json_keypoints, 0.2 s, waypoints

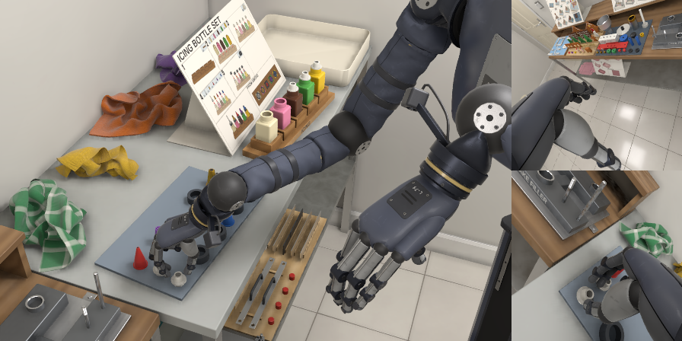R 611 -261 51, 0 -1 -100, 88 -47 0, 25, tips 15 27 125, 23 66 126, 7 68 125, -10 40 66, -21 39 60. L 498 202 437, 0 0 -100, -100 0 0, 96, tips 15 12 123, 21 -106 124, 4 -106 125, -13 -107 122, -28 -104 102. Camera 856 610 997, -34 -71 -62, -90 44 0
{"right": {"points": [610.7, -260.7, 171.5, 590.8, -250.7, 51.4, 630.7, -271.9, 51.6], "thumb": [14.9, 27.1, 124.8], "index": [23.4, 66.4, 126.0], "middle": [6.6, 68.0, 125.4], "ring": [-9.6, 40.3, 66.4], "little": [-21.0, 39.2, 59.7]}, "left": {"points": [498.0, 202.1, 556.6, 440.0, 202.0, 436.6, 556.0, 202.0, 436.6], "thumb": [15.1, 12.0, 123.1], "index": [21.1, -105.7, 124.2], "middle": [4.0, -106.2, 125.3], "ring": [-12.5, -106.9, 121.5], "little": [-28.1, -104.4, 102.2]}}

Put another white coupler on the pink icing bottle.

{"right": {"points": [609.9, -262.8, 158.3, 593.9, -254.7, 38.3, 626.4, -272.0, 38.4], "thumb": [14.9, 32.1, 124.8], "index": [23.4, 59.4, 126.0], "middle": [6.6, 63.0, 125.4], "ring": [-9.6, 40.4, 66.5], "little": [-20.8, 39.1, 59.7]}, "left": {"points": [498.2, 201.4, 556.7, 440.2, 201.3, 436.7, 556.2, 201.4, 436.7]}}
